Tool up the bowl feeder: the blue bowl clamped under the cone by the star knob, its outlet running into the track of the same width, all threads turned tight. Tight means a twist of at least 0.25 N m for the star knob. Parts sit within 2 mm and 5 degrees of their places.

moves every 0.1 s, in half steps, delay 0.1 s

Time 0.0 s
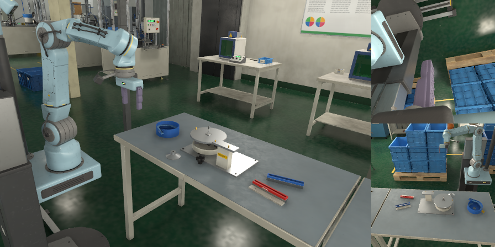C522 R452578473500600500573500431072e380524510

hold
B500495500
B500484500
B500468500
B500455500
B500449500
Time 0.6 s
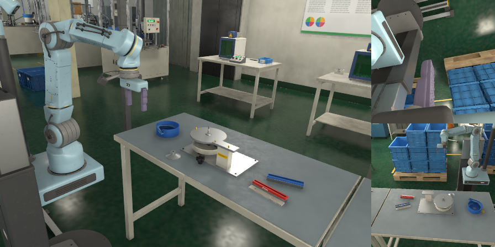C522 R458577467500600499573500431072e384524505

B500448500
B500453500
B500462500
B500477500
hold
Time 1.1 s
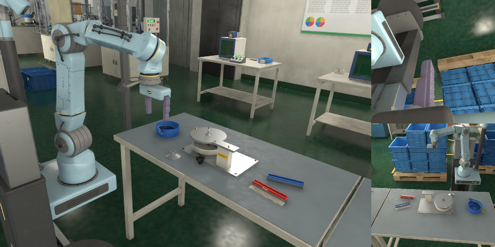C522 R477578449500600500573500431072e403524487

hold
hold
hold
hold
hold
R499506514500500500460
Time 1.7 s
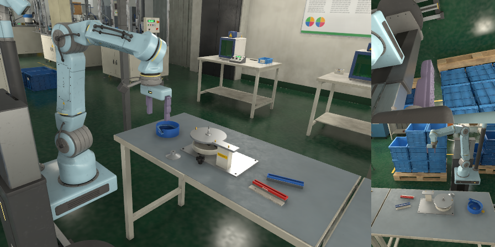C522 R477578449500600500573500431072e405524486

R498512533500502500460
R497522561500504500460
R497534588500504500460
R495544610500504500468
R493546618500506500500
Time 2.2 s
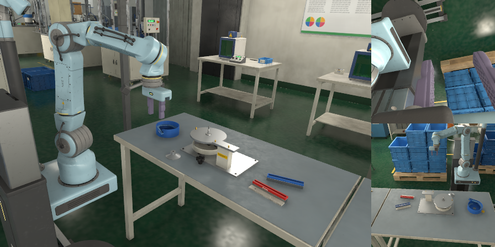C522 R476583462500600500571500430038e400524489

R494546622500506500500
R494548624500506500500
R494548622502506500500
R492546622502506500500
R494546622500506500500
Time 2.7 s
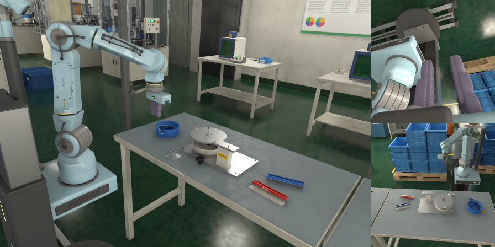C522 R475596495500600499567500426020e397523493

R494548622500506500500
R495548620502506500500
R494548622502506500500
R494548624500506498500
R494550624500506498500
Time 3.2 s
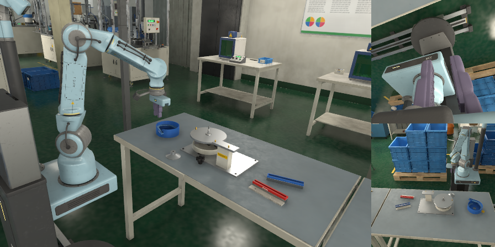C522 R474609529500600499563500423020e408525496

R494550624502506500500e580522534
R497548621502506500500
R495548620500506500500
R494548624500506500500
R496550623500506500500
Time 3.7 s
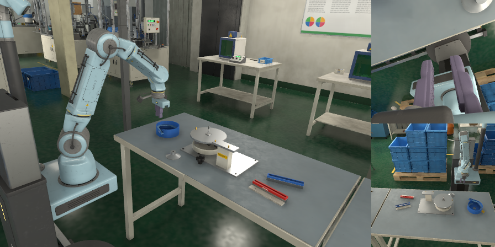C522 R472622563500600499559499419020e428531508

R496550623502506500500
R494548622502506499500
R497548621500506498500
R496550623500506500500
R497550621500506500500
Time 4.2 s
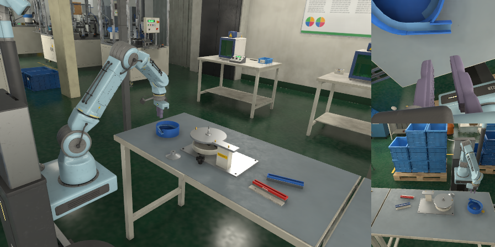C522 R470636597500600500555500416020e442545532

R497546613500506498500
R499540597500506498500
R502528568
R502516542
R504506517
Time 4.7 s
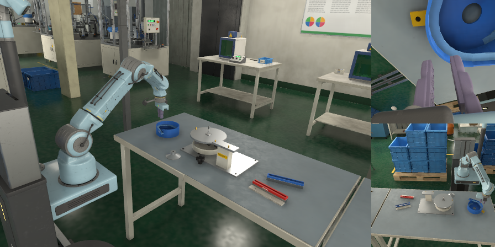C522 R469647625500600499551499414020e445564554

hold
hold
hold
R506508500
R510516500
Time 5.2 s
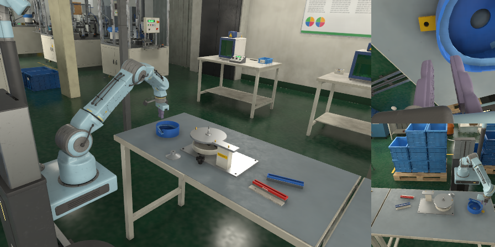C522 R469648627501600500551499414020e445566556

R514526501e518518502
R514532501
R510534500
R504532499500502500500
R503522497
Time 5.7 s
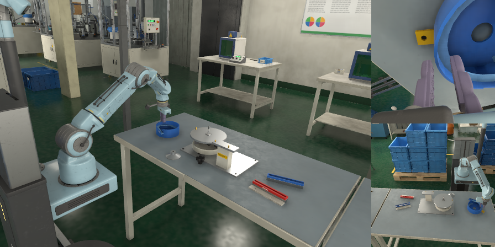C522 R472655627501600500551499414020e448570557

R503514495
hold
hold
R500502500500500500480
hold
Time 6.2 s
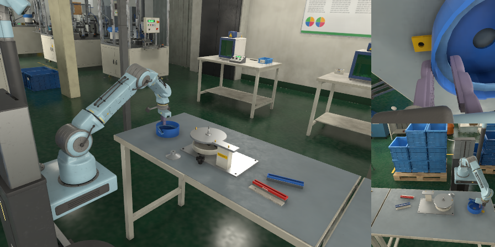C522 R473658627501600500550500413020e449571558

hold
hold
hold
hold
R500496500
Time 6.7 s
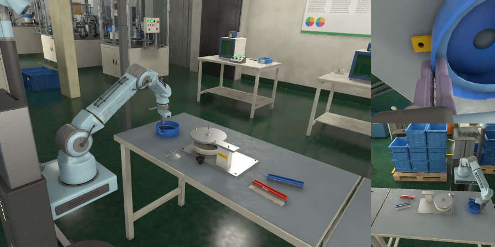C522 R473658627501600500550500414003e449571558

R500486500
R502470499
R509452490500498500500
R518436478498494500500
R534430461499490498500
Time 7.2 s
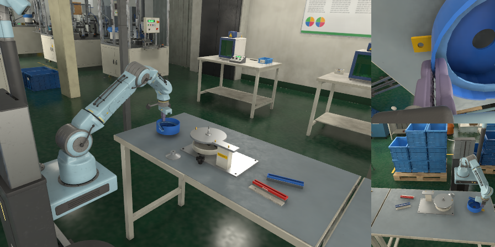C522 R474651625500600501551501414003e449569556

R546430448499488498500
R552430441498486500500
R552430441498486500500
R552432441500486500500
R553432437500486500500
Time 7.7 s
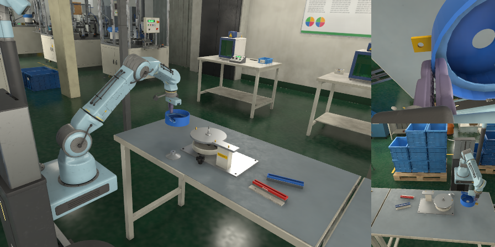C522 R487632610500600500561500421003e450558543

R555438435498488500500
R558446432498486500500e516486452
R563460429498486500500
R569472422498486500500
R566484424499486498500
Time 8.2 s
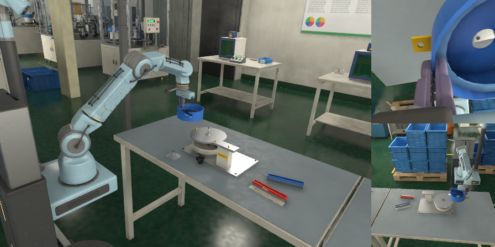C522 R503619591500600500571500430003e454553529

R567492422499488498500
R564498423499488498500
R561500431499488498500
R547506446499492498500
R530516464498496500500
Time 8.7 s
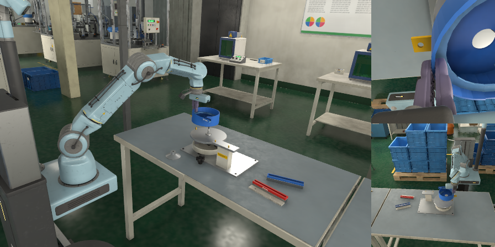C522 R520618571500600500579500439003e460553519

R515530483498496500500
R508538492
R503536497
R500528498
R500514500
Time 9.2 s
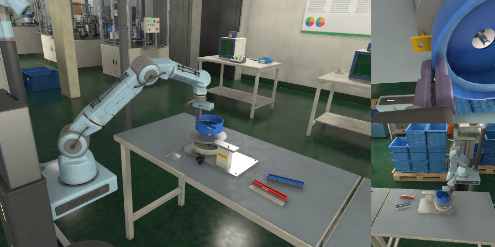C522 R523627568500600500581500441003e464556516

hold
R498498500
hold
hold
R502502500499500498500
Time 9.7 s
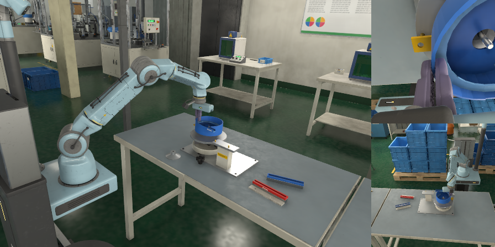C522 R523628567500600500580500441003e464556516

R501508502497498495500
R500510502
R500508500
R500508498
R500510500
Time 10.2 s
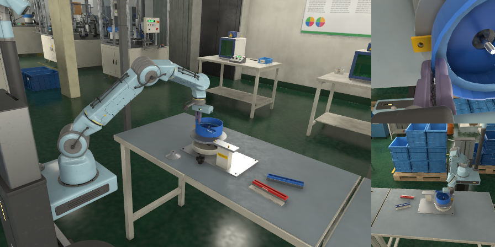C522 R523631568501600499581498441003e464557517

R500510500
R500512500e508506494
R500512500e508504494
R502510500e502502499
Re500500502
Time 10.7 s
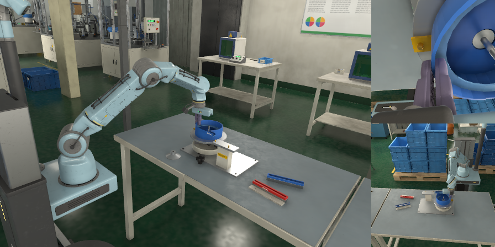C522 R523634568501600499581498441003e466558516

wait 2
R500502500500500500514
R500500500
R500498502
R500496502
R498484501
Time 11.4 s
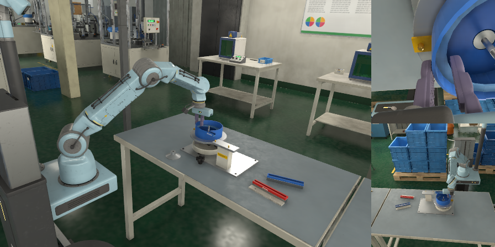C522 R523634568501600499581498441020e466558516

R497472497
R488462491
R476462482
R455468464500498500500
R440478450500498500522
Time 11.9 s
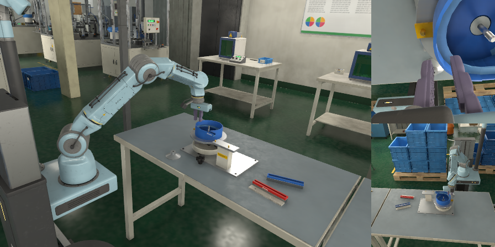C522 R520627566502600499581498441020e462553514

R438492450502498500500
R445508457
R446536460500498502500
R445562457
R447580458500498500500
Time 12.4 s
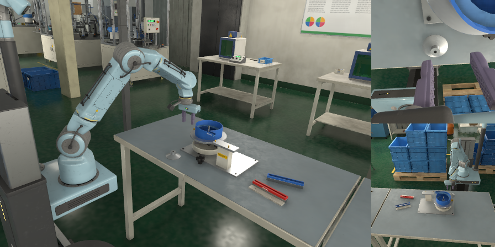C522 R505627554501600500582499443042e450542505

R449586458500498500500
R451580463500498500500
R455576466500498500500
R467556473500498500500
R480536483
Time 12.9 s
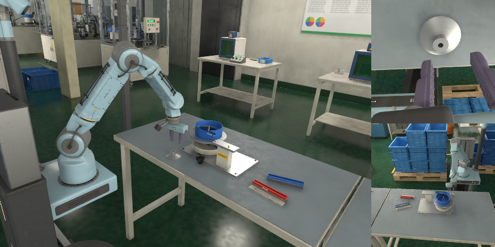C522 R491649543501600500583499444042e450541503

R491516494
hold
R500500500
hold
R500502500
R505512505e515512498
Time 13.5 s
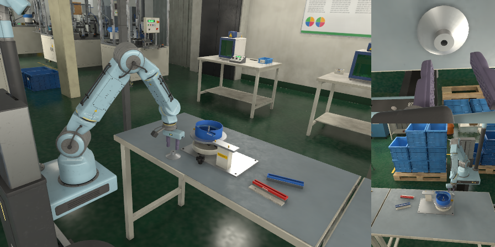C522 R488654541501600500583499445042e451542503

R508524510500498502500e524518502
R508532508
R506534508
R506528501
R506520500
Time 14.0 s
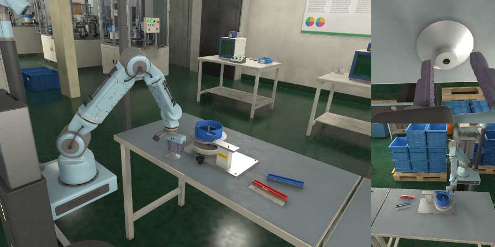C522 R490662543500600499584500446042e456546505

R502510499
hold
hold
R500498500500500500460
R500500500500500500460
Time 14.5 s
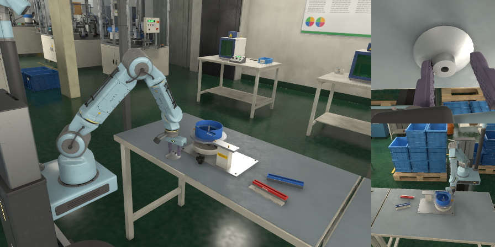C522 R490663542500600500584499446042e458548506

R500500500500500500460
R500500500500500500467
hold
hold
R500498500
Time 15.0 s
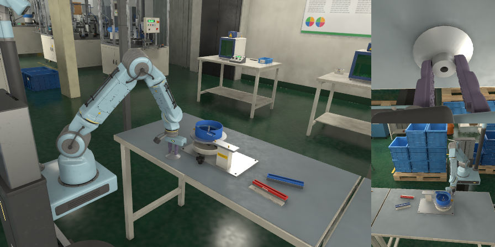C522 R490663542500600500584500446024e458548506

R500486500
R500472500
R504454501
R512438503
R521422507
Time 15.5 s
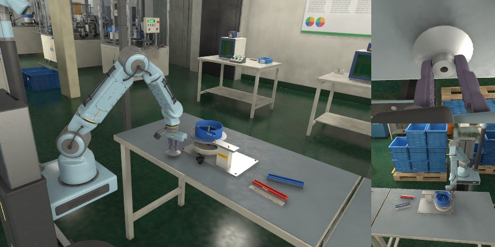C522 R491656543501600499584499446024e455545504

R530412512
R536410513
R537408515
R541412516
R545418517
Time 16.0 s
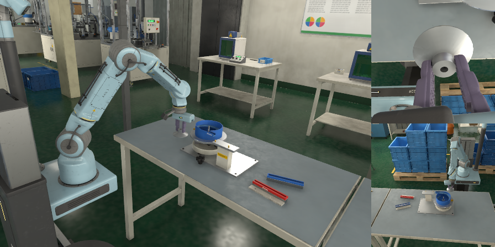C522 R500632546500600499584499446024e447539501

R547444518
R551470519
R564490524
R577498529
R586502534e567560527
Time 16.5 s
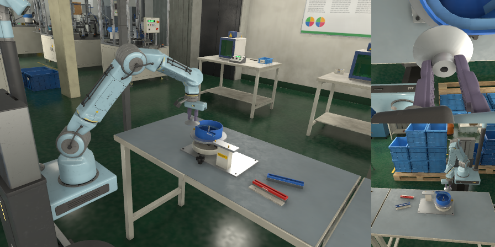C522 R515621552500600499584500446024e452543504

R587502532
R572504526
R550510521
R528518511
R511520505
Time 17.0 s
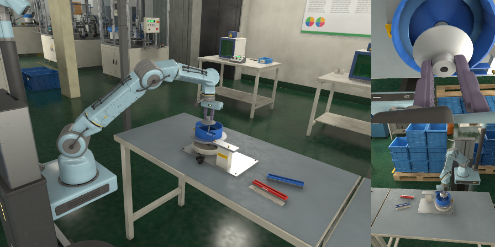C522 R534622559500600499584500445024e468559512

R502512500
hold
hold
hold
R500506502
R500512502
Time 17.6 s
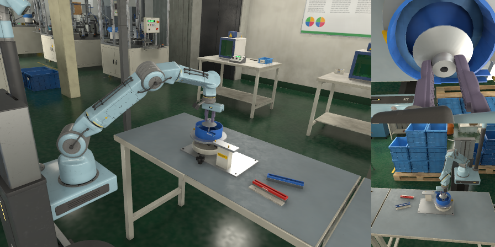C522 R535625559500600499584499445024e469561513

R500512500
R500510500
R500514500
R498520500
R498524500
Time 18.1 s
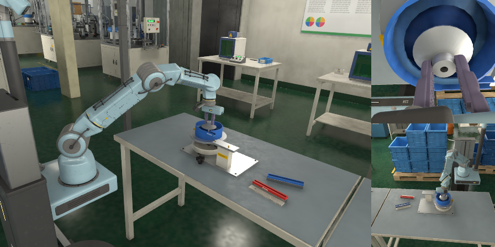C522 R535629559500600499584499446024e470562513

R500524500
R500522500
R500518500
R500516500
R500518500
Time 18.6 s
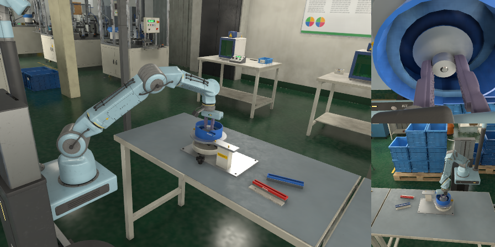C522 R535635559500600499584499445024e471563513

R500516500
R500514500
hold
hold
R500502500500500500517
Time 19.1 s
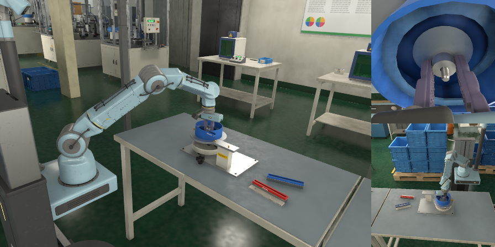C522 R535638559501600500584499445024e472564513

R498500500
R498500501
R498496501
R500484502
R499468498
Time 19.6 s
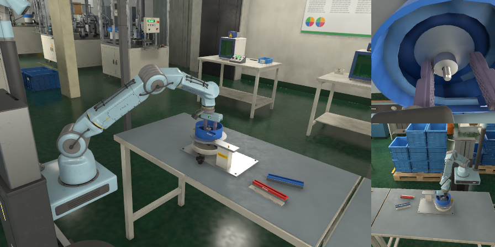C522 R534637559500600500584499445041e472564513

R493456486502502499500
R485450469503504497500
R475454444503508495500
R465466423505512495515
R462474414508512494500e446438427
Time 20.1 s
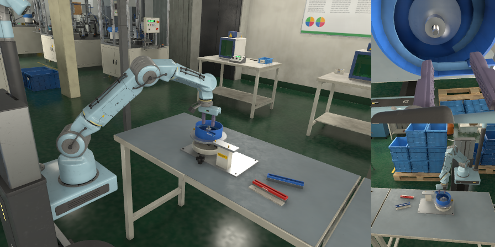C522 R530626550504600502581498442041e465555507

R463486419508512494500
R467512432508512494500
R476542449508512494500
R482572463508514494500
R489594470508516494500
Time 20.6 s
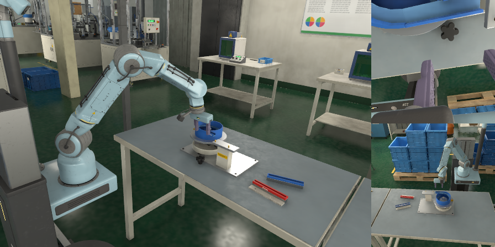C522 R521629532511599509574498432056e453543492

R491600479508514494500
R493592486508512494500
R494568490505510495500
R498540493505506497500
R499520496
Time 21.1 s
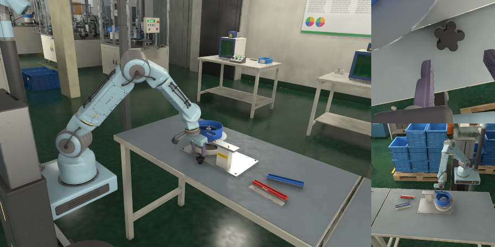C522 R519652527517598514565499424056e459547490

hold
hold
hold
R505506505
R512516509498500500500
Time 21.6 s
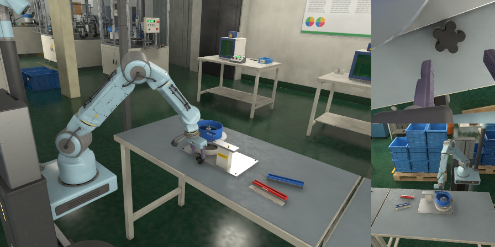C522 R519654527517597515565500424056e460548489

R516524512498502500500
R516530512
R512532509
R509532504
R506524501
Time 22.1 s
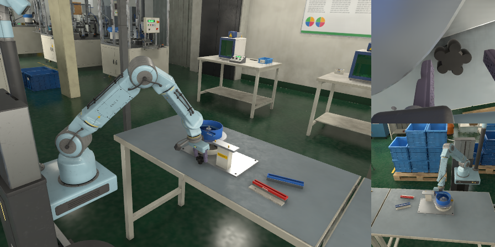C522 R523661530518597514564499423056e465553493

R504514499500500500460
R503506497500500500460
R502502499500500500460
R500500500500500500460
R500500500500500500490
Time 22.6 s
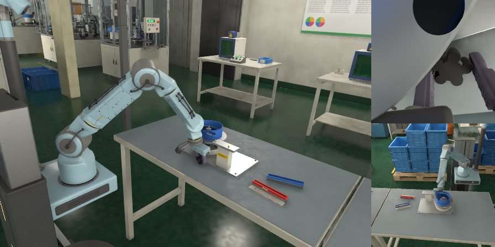C522 R524664530518597514564499423040e467555494

R500500500500500500490
R500496500500500500490
R500484500
R500470500498498500500
R500454500496488499500
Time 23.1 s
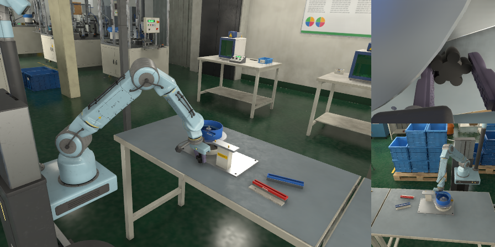C522 R524662529518598514564499424039e467555493

R500440500496474501500
R499430498493454502500
R498424500489436503500e485488461
R498418500489424503500
R498418500491420504500
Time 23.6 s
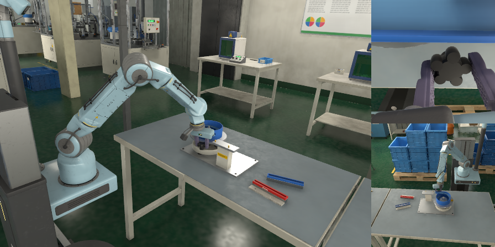C522 R523644530511599512590495456039e461550487

R498416501493418504500
R499420504494418507500
R502430507498422508500
R507444514500428506500
R511466521501440504500
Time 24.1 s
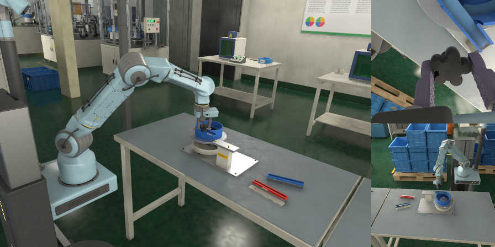C522 R524622531497599510596500529039e460549482

R517484533501446504500
R523500547503442505500
R529506557505436505500
R534510562506430508500
R534512564508430508500
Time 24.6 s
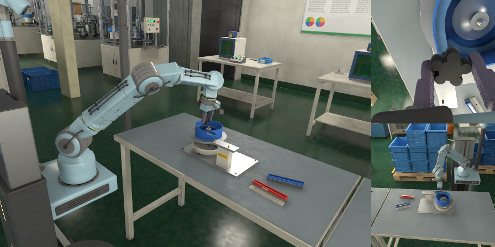C522 R530619542487599508564502577039e470558489

R528516554507442506500
R519516540505456503500
R511520521503474503500
R504522507502490500500
R502516500
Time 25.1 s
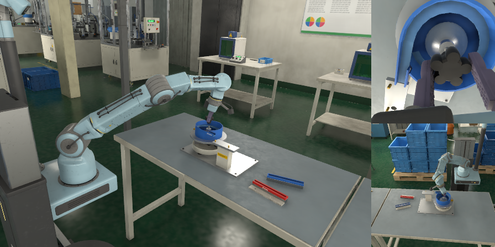C522 R535624553479598505527501596039e479572504

hold
hold
hold
R500504502
R500510502499498498500
R500512502
